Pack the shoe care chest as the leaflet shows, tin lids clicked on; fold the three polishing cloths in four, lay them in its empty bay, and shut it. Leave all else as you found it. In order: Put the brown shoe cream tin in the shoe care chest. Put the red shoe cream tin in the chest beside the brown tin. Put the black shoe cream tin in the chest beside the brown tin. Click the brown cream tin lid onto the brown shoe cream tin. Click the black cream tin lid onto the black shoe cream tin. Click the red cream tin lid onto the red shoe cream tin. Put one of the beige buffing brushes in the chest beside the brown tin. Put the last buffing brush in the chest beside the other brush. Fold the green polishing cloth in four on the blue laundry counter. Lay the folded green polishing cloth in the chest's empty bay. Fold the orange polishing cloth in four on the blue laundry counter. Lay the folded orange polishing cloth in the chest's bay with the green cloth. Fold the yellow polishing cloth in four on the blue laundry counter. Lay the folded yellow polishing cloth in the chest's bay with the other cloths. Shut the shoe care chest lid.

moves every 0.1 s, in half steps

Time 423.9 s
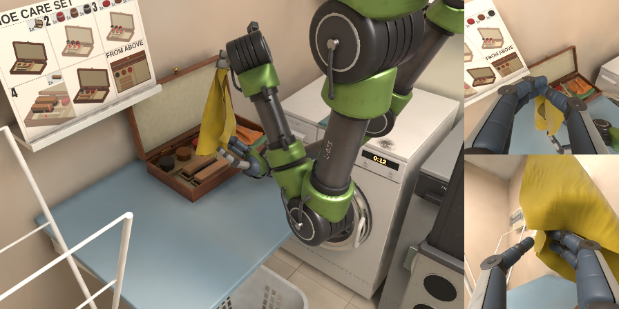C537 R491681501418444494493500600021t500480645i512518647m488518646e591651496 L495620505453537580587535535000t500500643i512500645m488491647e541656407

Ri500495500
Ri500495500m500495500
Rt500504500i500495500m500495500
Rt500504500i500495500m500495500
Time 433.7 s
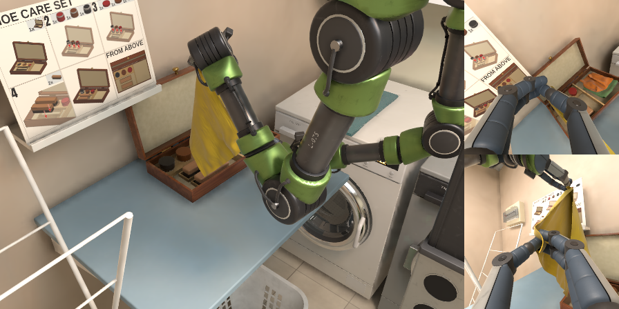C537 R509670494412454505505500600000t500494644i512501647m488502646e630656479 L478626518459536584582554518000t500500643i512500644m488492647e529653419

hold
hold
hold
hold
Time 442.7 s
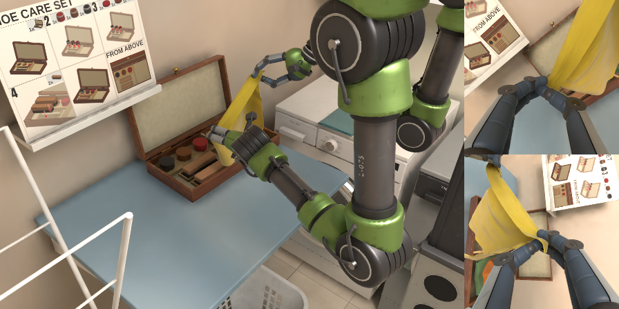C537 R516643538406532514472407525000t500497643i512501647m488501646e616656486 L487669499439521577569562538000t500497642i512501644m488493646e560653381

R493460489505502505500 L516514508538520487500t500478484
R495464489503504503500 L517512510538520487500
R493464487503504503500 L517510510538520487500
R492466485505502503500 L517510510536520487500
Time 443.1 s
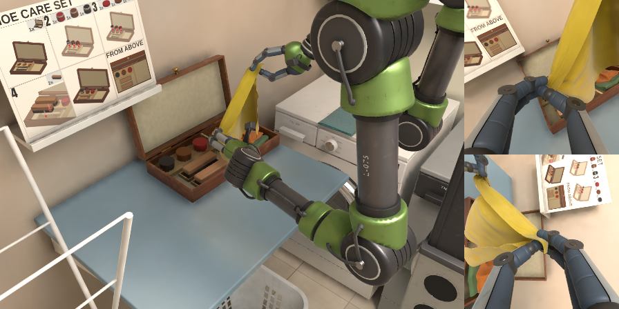C537 R515637536406530516474406523000t500497643i512501647m488501646e615656487 L489671501450508586578547541000t500497641i512501644m488492647e562653383

R490466486505502505500 L517510512536520487500
R492466483505502505500 L517510512536520487500
R490466484505502505500 L520510514538520487500
R490466484505502503500 L520508514538520487500t500479485
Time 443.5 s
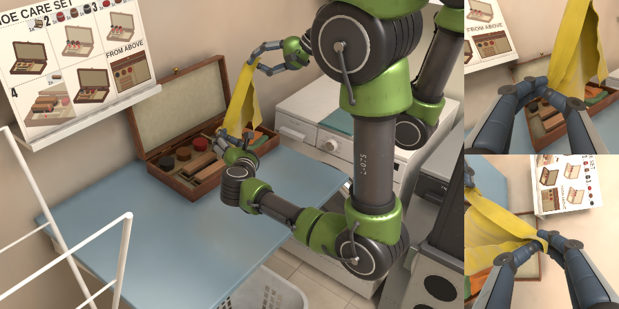C537 R513632534405527518477405521000t500497643i512501647m488501646e613656488 L492673504460492591585533540000t500496641i512501644m488492647e560654386

R490468482505502503500 L520508516538520487500
R490470482505502503500 L521506518538520487500
R489470480505502505500 L521506520538520485500
R488470482505502505500 L522504522536520485500
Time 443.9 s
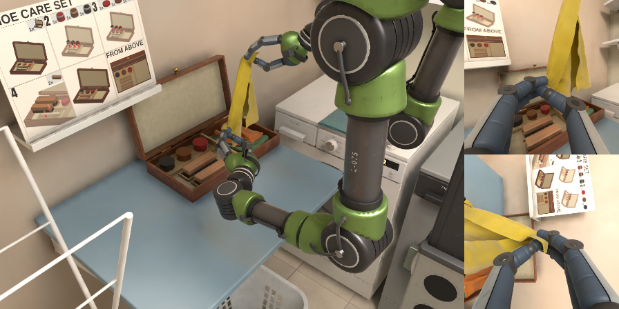C537 R511627531405526520478404519000t500497643i512501647m488501646e611656489 L495674507468477592591519537000t500496641i512501644m488492647e554656392

R490472482505502505500 L521504520536520487500
R490476482503502503500 L521502518534520488500
R490478484503502503500 L518502516531518491500t500480486
R493482487503502503500 L513500513523512492500
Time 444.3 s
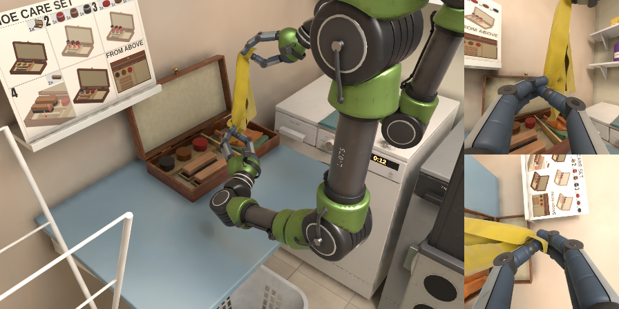C537 R509622529405523522481403517000t500497643i512501647m488501646e609656489 L499674510477459588596504527000t500496641i512501643m488492647e547656400

R496488491 L510500508515508494500
L507500503
R501496496
hold
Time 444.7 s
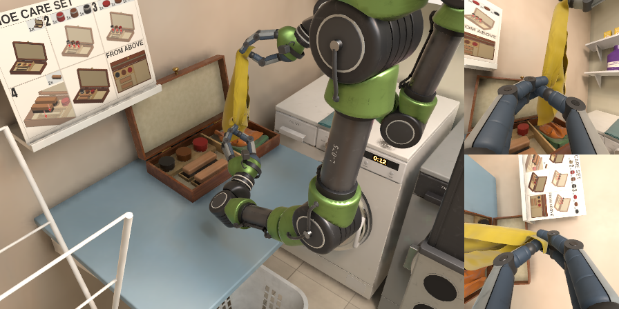C537 R508621528405522522482403516000t500497643i512501647m488501646e608656489 L500674512478454586597500524000t500495641i512501643m488492647e544656403

hold
hold
hold
hold
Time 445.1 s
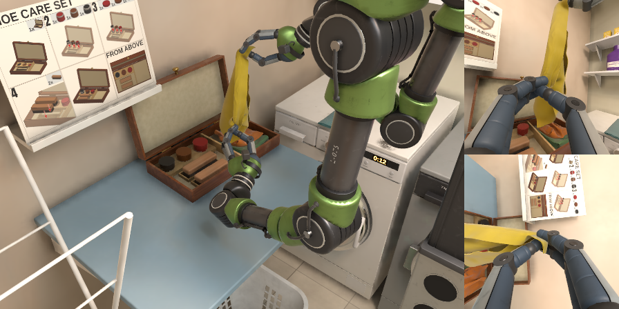C537 R508621528405522522482403516000t500497643i512501647m488501646e608656489 L500675512479454586597500524000t500495641i512501643m488492647e544656403

hold
hold
hold
hold
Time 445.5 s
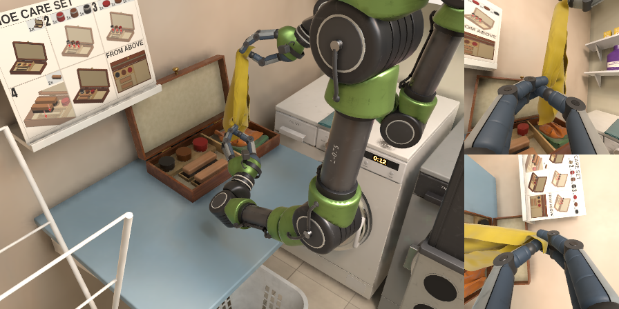C537 R508621528405522522482403516000t500497643i512501647m488501646e608656489 L500674512479454586597500524000t500495641i512501643m488492647e544656403

hold
hold
hold
hold
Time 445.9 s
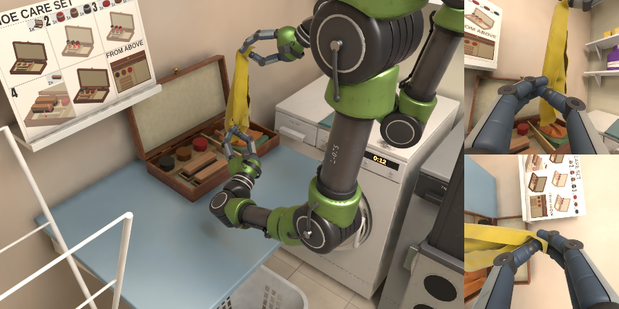C537 R508621528405522522482403516000t500497643i512501647m488501646e608656489 L500675512479454586597500524000t500495641i512501643m488492647e544656403

hold
hold
hold
hold
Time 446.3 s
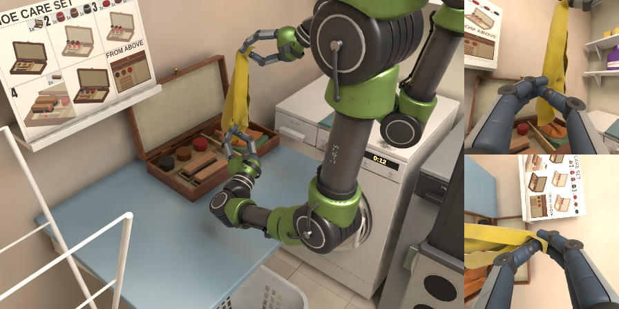C537 R508621528405522522482403516000t500497643i512501647m488501646e608656489 L500674512479454586597500524000t500495641i512501643m488492647e544656403

hold
hold
hold
hold
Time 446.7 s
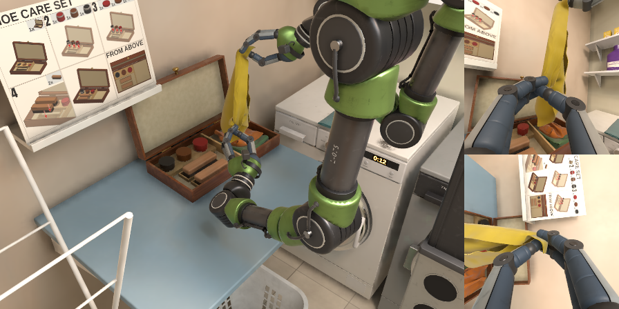C537 R508621528405522522482403516000t500497643i512501647m488501646e608656489 L500675512479454586597500524000t500495641i512501643m488492647e544656403

hold
hold
hold
hold
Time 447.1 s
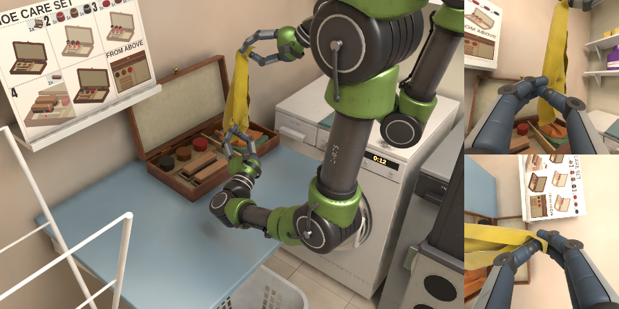C537 R508621528405522522482403516000t500497643i512501647m488501646e608656489 L500675512479454586597500524000t500495641i512501643m488492647e544656403

hold
hold
hold
hold
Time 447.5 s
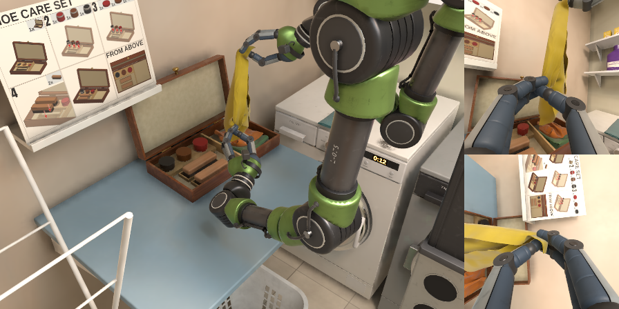C537 R508621528405522522482403516000t500497643i512501647m488501646e608656489 L500675512479454586597500524000t500495641i512501643m488492647e544656403

hold
Lt500489493i500508495m500517491
Lt500513502i500487501m500496497
Lt500532505i500475503m500479500
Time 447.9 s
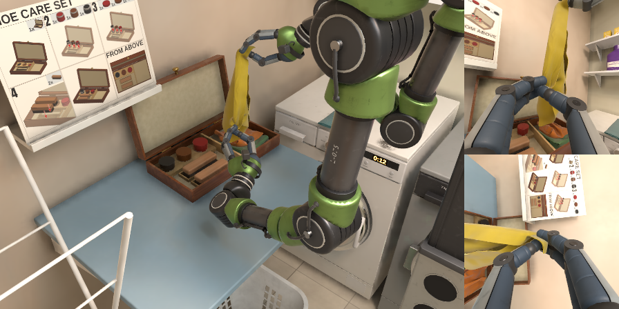C537 R508621528405522522482403516000t500497643i512501647m488501646e608656489 L500675512479454586597500524000t500498640i512498643m488490646e544656403

Lt500539505i500470503m500477500
Lt500538504i500471504m500476500
Lt500517501m500488500
Lt500504500m500495500
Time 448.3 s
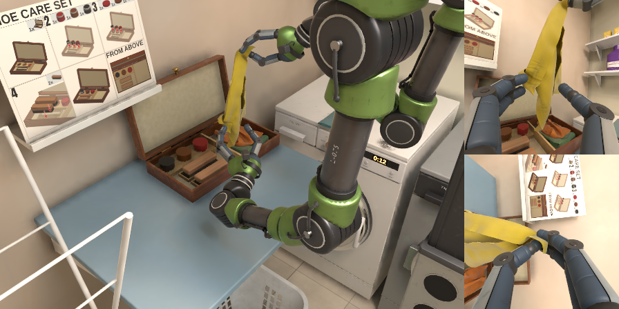C537 R508621528405522522482403516000t500497643i512501647m488501646e608656489 L500675511479454586597500524051t500536645i512469646m488466646e544656403

hold
Lm500501500
hold
L501500498
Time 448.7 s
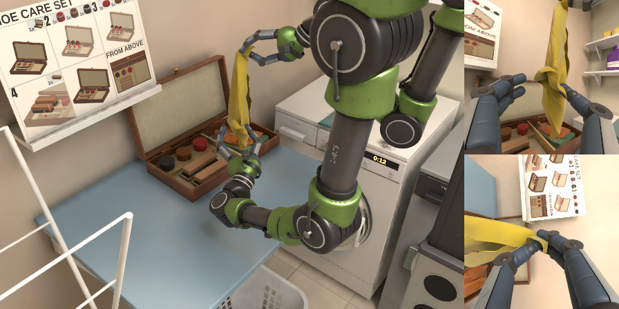C537 R508621528405522522482403516000t500497643i512501647m488501646e608656489 L500675512479454586597500524050t500534645i512468646m488467647e544656403

L503502495
L504506491
L505510485
L506512480
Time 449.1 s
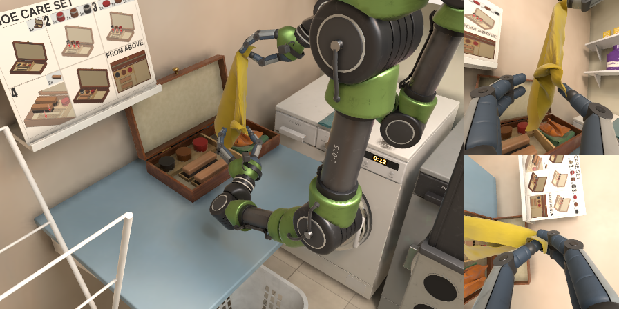C537 R508621528405522522482403516000t500497643i512501647m488501646e608656489 L500676510479454586597500524050t500534645i512468646m488467647e544656403

L508514480
L508514480
L508514480
L506514480
